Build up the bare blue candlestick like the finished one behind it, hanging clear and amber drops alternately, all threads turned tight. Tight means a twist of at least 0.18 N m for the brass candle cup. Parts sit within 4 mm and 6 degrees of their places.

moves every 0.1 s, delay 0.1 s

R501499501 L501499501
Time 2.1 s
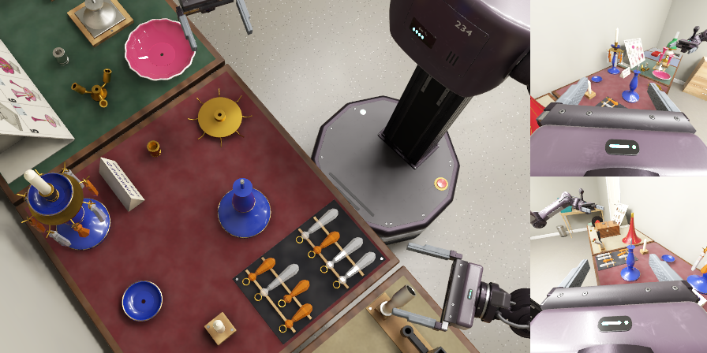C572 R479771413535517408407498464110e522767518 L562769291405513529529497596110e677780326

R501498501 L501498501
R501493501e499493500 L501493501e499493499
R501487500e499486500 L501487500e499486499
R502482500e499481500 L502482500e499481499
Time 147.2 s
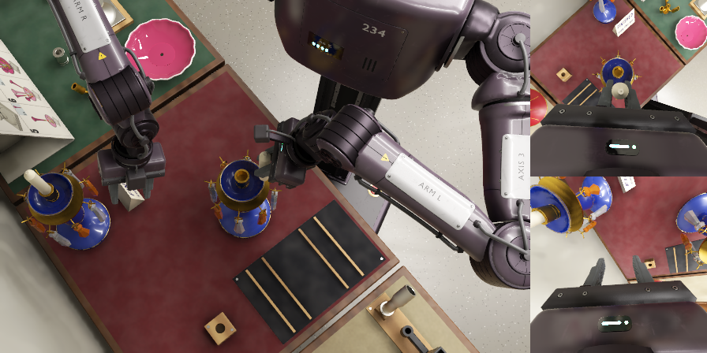C572 R437777330482594471593527527050e416687411 L499767342451587508516500599019e589713291

L475502504
L475504504
L482506503e483499503
L492504502e493500501
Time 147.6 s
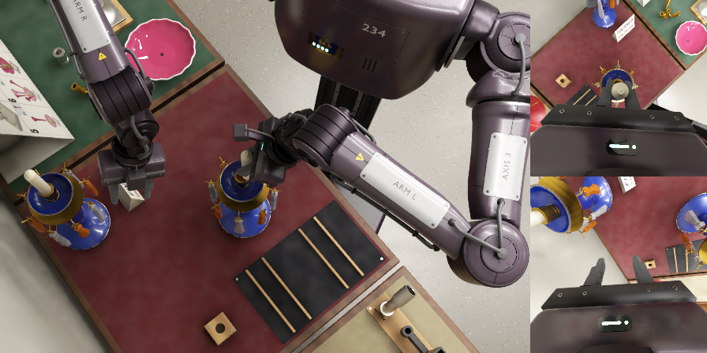C572 R437777330482594471593527527050e416687411 L489769343451587508516500599019e581714292

hold
R503498500500500500500
hold
hold
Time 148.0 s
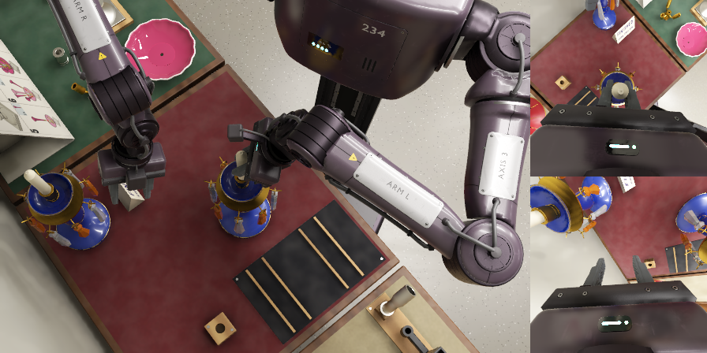C572 R437777330482594471593526527050e416687411 L488770343451587508516500599019e579714292

L500502501
L501504501
L502505501
L502504501
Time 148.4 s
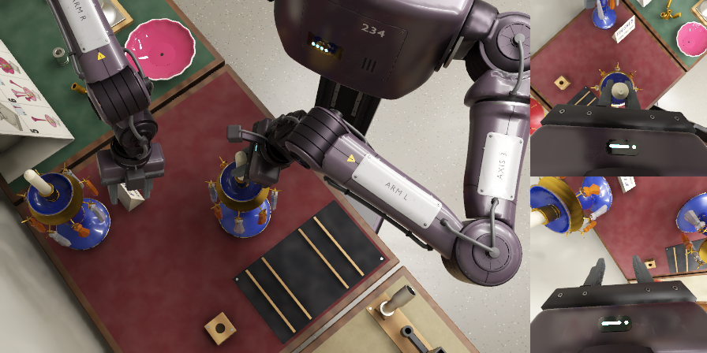C572 R437777330482594471593526527050e416687411 L488771344451587508516500599019e579714292

L502503500
hold
hold
hold
L502504500
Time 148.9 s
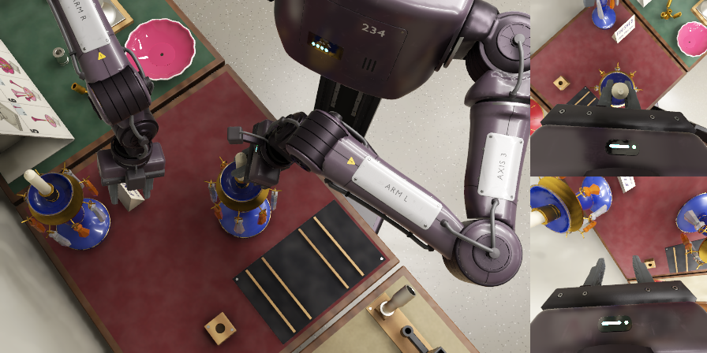C572 R437777330482594471593526527050e416687411 L488772344451587508516500599019e580715292

L503509500
L503509500
L502506500500500499531
L502503500
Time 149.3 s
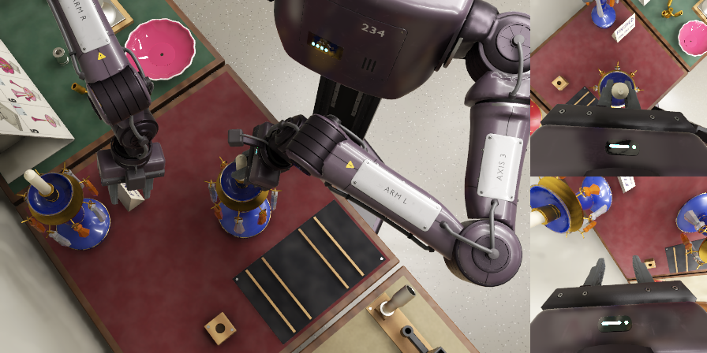C572 R437777330482594471593526527050e416687411 L488775344450586508516500599019e581717292

hold
L503500501499500500500
hold
hold
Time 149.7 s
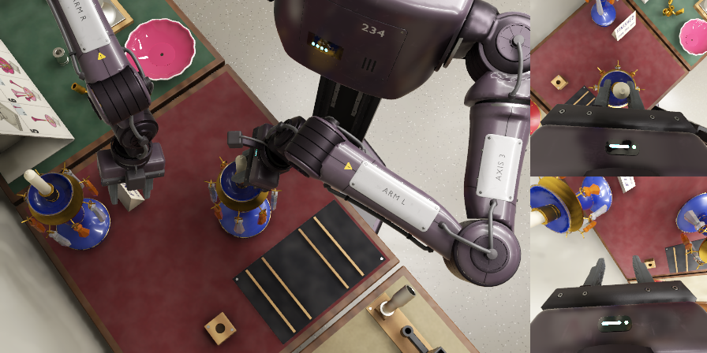C572 R437777330482594471593526527050e416687411 L488776344451587508516500599035e580718293

hold
hold
hold
L501499500
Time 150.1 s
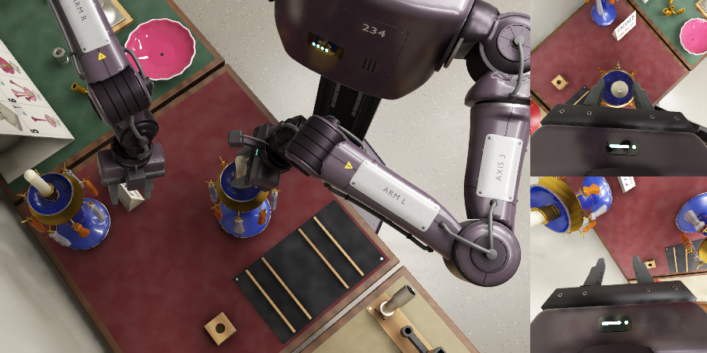C572 R437777330482594471593526527050e416687411 L488776344451587508516500599050e580717293

hold
hold
hold
L518499498
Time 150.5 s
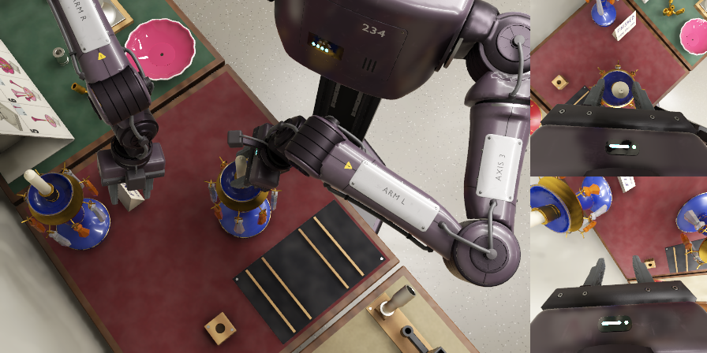C572 R437777330482594471593526527050e416687411 L488776344451587508516500599050e580717293

L536500496
L548500493502500497500
L553500492504500493500
L554501491505500488500
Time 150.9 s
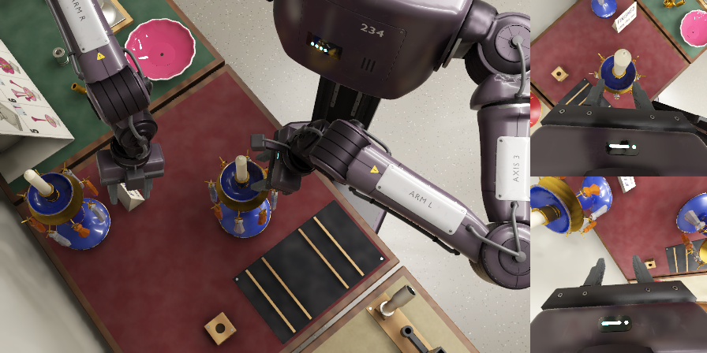C572 R437777330482594471593526527050e416687411 L500776342453588509515499599050e593717292

L552502492506500485500e529484501
L545501493507500485500e525478500
L536500495506500488500e519480501
L521500497503500493500
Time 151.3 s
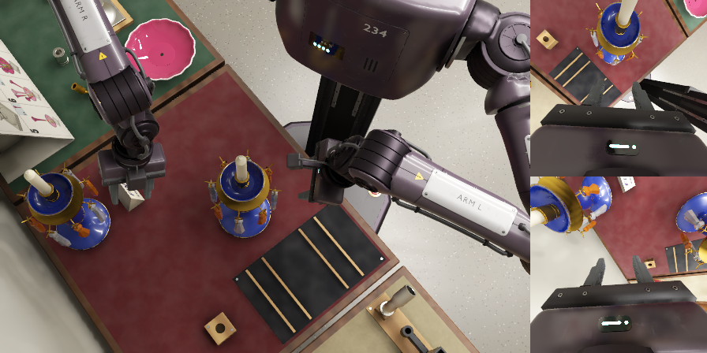C572 R437777330482594471593526527050e416687411 L522777338470594517514487598050e608710292

L508500499
hold
hold
hold
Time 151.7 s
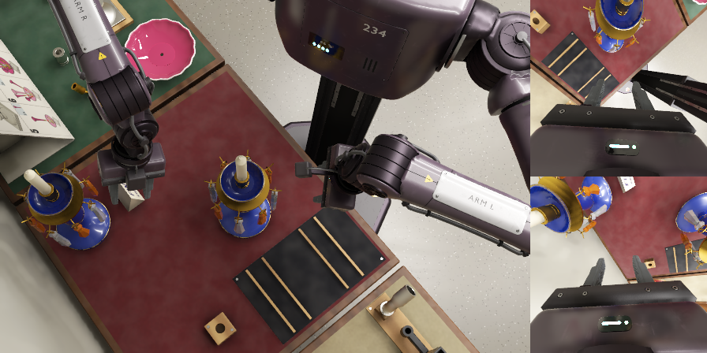C572 R437777330482594471593526527050e416687411 L528777337476595519513484598050e611708292

hold
hold
L500500501
hold
hold
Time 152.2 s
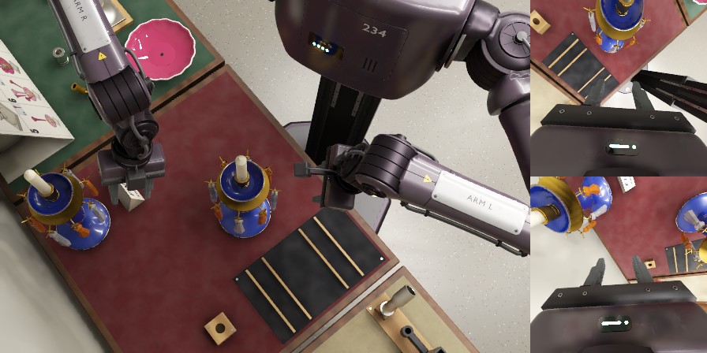C572 R437777330482594471593526527050e416687411 L527777337476595519513484598050e610708292

hold
hold
hold
hold
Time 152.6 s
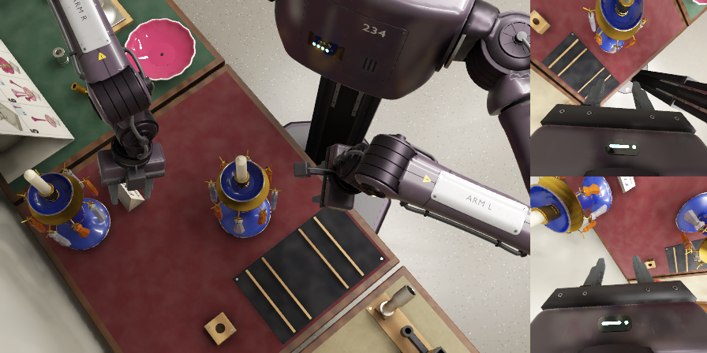C572 R437777330482594471593526527050e416687411 L527777337476595519513484598050e610708292

hold
hold
hold
hold
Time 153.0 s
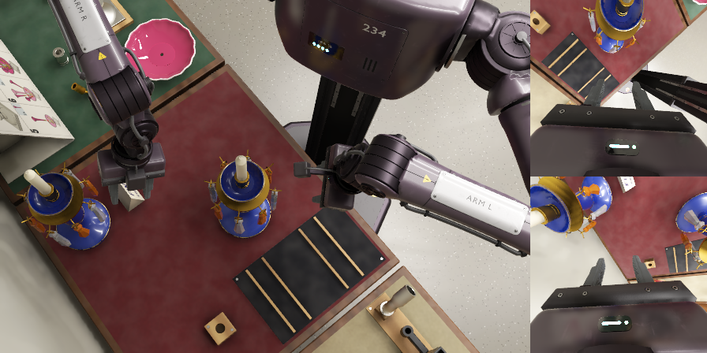C572 R437777330482594471593526527050e416687411 L527777337476595519513484598050e610708292

done
